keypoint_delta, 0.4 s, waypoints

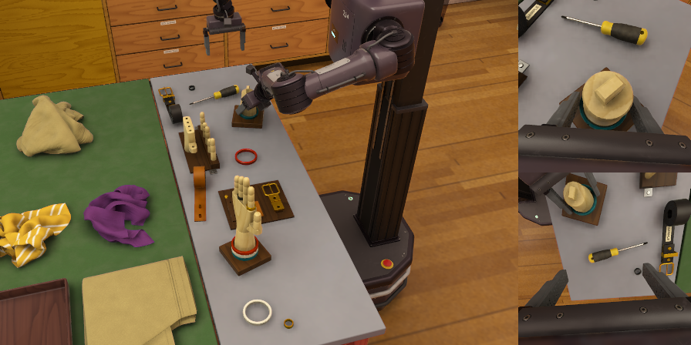R -109 1072 1821, 0 100 0, -96 0 -27, 110. L -30 1241 1719, -41 79 47, 76 0 65, 71. Camera 1295, 0 67 74, 100 -1 0

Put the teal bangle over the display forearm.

R500500500 L500506500519501514482501483
